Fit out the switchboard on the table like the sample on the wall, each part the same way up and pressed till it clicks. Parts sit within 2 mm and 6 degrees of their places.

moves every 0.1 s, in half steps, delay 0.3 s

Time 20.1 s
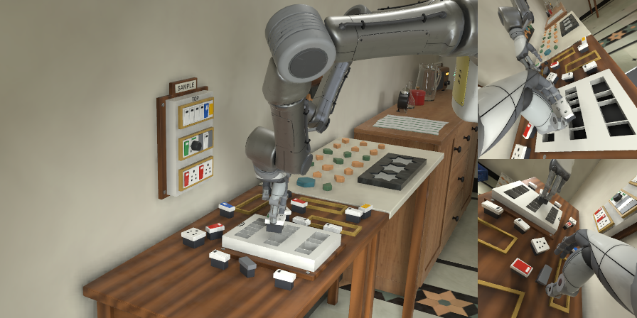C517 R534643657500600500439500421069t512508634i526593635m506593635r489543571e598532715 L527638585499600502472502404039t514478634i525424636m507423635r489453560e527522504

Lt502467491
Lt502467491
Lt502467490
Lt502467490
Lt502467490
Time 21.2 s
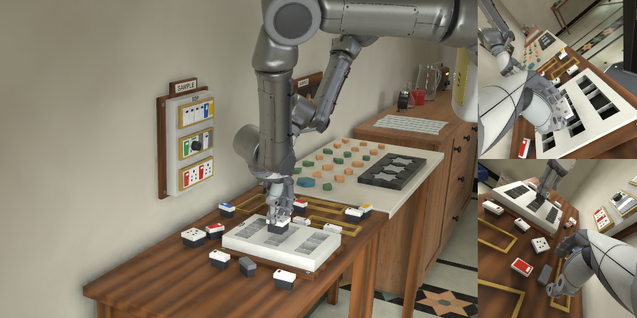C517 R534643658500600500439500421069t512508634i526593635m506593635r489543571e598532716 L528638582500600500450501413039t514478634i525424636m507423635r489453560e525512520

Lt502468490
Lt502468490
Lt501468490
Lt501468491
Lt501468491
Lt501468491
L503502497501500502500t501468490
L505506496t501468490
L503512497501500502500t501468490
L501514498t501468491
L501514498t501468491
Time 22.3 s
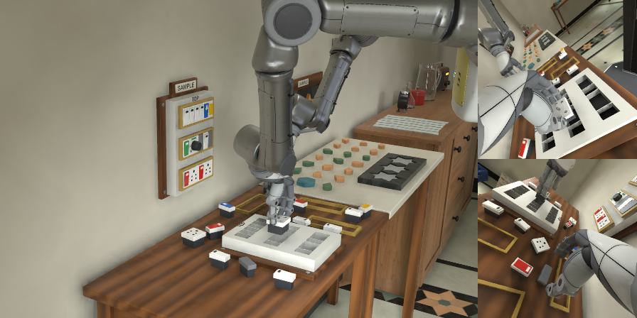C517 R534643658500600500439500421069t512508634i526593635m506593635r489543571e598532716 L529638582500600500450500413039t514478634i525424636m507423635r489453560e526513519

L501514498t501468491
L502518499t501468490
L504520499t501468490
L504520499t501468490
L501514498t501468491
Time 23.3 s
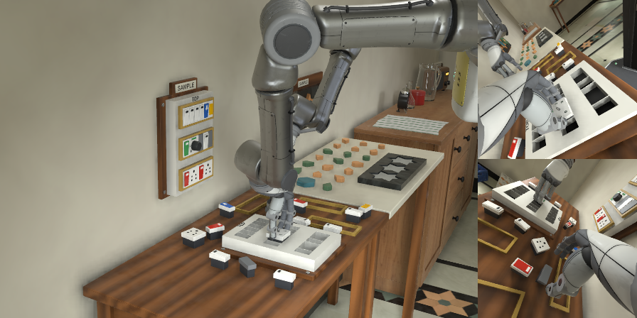C517 R534643658500600500439500421069t512508634i526593635m506593635r489543571e598532716 L529647582499600501450500413039t514478634i525424636m507423635r489453560e525521519

R504510501t501505500i500495500m500495500 Lt500498500i500501500m500501500
R504522501t501505500i500495500 L502496499t500501500i500499500m500499500
R502534499t501505500i500495500m500495500
R501536498t501504500i500495500m500495500 L502496499t500500499i500499500m500499500
R503530497t501504500i500495500m500495500 L501496498i500499500
R502522499t501504500i500495500m500495500 L503492497t499504500i500496500m500496500
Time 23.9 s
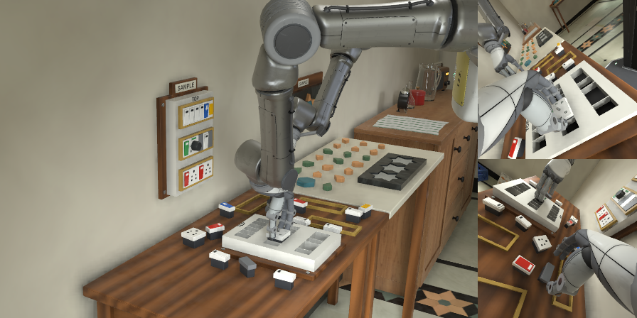C517 R534647658500600500439500421059t512513634i526588635m506589635r489543571e599534715 L529647582499600501450500413043t513480634i526422636m507422636r489453560e525521519

R501512498t501504500i500495500m500495500 L504486499t499506500i500493500m500493500r500502505
R501504498t501504500i500495500m500495500 L504476501t499508500i500491500m500490500
Rt501504500i500495500m500495500 L506466507503500497500t499508500i500490500m500489500r500501506
R502500499t500499500i500501500m500495500 L513464517510500493500i500492500r500501506
Rt500509499i499496500m500496499r500500499 L522474533517502489500
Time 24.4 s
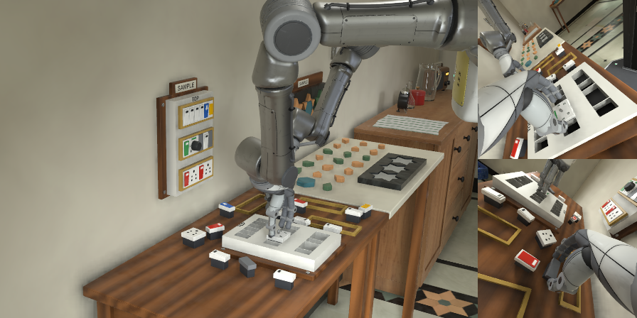C517 R534653658500600500439500421045t513519634i526580635m506580635r489543571e599541714 L529645582499600501450500413053t513485634i526416636m507416636r489455563e525520518

Rt502522496i499491498m500492497r500500497 L524488539519502488500r500501503
Rt503533491i499485496m500487495r500500497 L519502528514500490500r500501502
R502498499t503531491r500500497 L513514515509500495500
R502494499t503532491i498484496m500484495r500500497 L507528504
R503488497t503531491m499484495r500500497 L504532499502500499500
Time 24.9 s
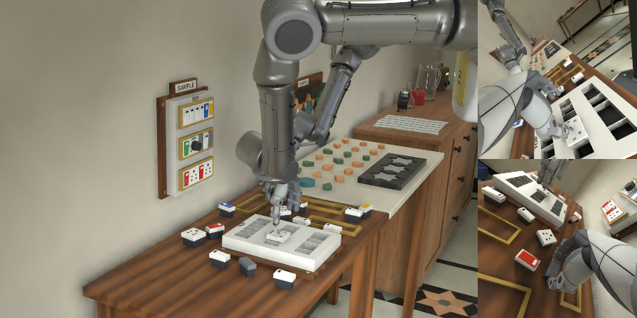C517 R534654658500600500439500421040t514521634i525577635m507578635r489544569e599542714 L533639590507599512450514415069t512492634i526407636m507407636r489456570e525519517

R501482498t503531491r500500497 L501528498
R500482500t503531491r500501497 L501532498
R498484501t503531491r500501497 Lt500499501
R498488499t503531491r500501497
Rt503531491r500501498
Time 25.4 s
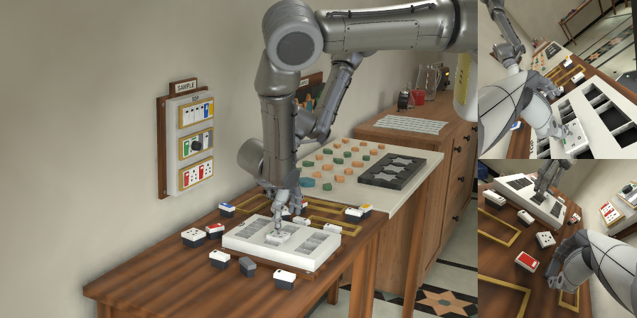C517 R535651658499600500439500421039t514522634i525577635m506577635r489544565e599540714 L534642591507599513450515415069t512492633i526407636m507407636r489457571e526524518

Rt503531491r500501498 L501520496
Rt503531491r500501499 L503500497e500508500
Rt503531491r500501499 L503486497t500500502
Rt503531491 L504476499
Rt502531491 L503474497t500501500
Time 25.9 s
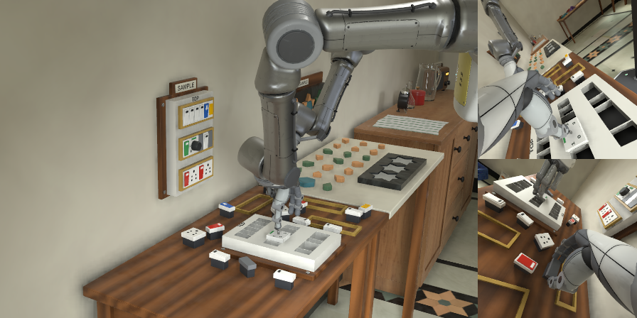C517 R534649658500600500439500421039t514522634i525577635m506577635r489546561e598538714 L534642591506599511450513414068t512490634i526407636m507407636r489457571e525523519

Rt502531491 Lt500500499
Rt502532491
Rt502532491
Rt502532491 L502500499
Rt502532491
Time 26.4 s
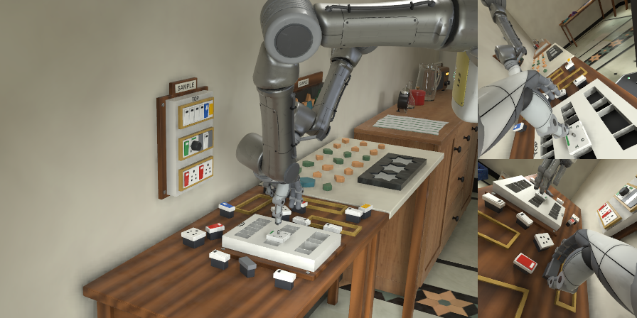C517 R534649658500600500439500421039t514522634i525577635m506577635r489546560e599538715 L534638591509599515450517415068t512491634i526407636m507407636r489457571e525520517

R501498498t502532491 L501498498
R503492491500494500500t502532491 L495496489
R502484480500484500500t502532491 L485496477498500501500e501496496
R504472463500468500500t502532491 L468496457497500503500e502498479
R504460444500452500500t502532491 L452498437495500504500e506500463
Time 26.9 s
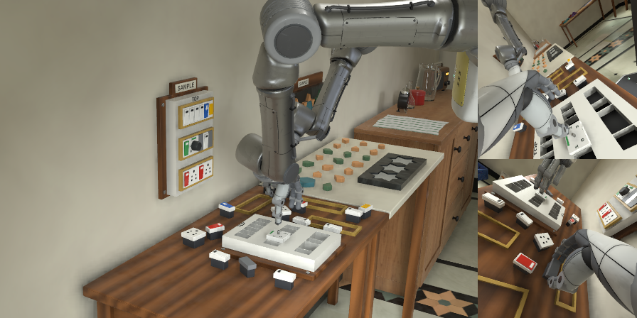C517 R534649658500600500439500421039t514522634i525577635m506577635r489546560e599538715 L534638591509598515450517415068t512491634i526407636m507407636r489457571e525520517

R504456424500438500500t502532491 L438498418493500504500e505504455
R508464410502428499500t502532491 L430500406489500505500e508510450
R510474401502424499500t502532491 L425498403489500505500
R509484397500422500500t502532491 L426500405489500505500
R511494398499422498500t502532491 L435500415489500505500
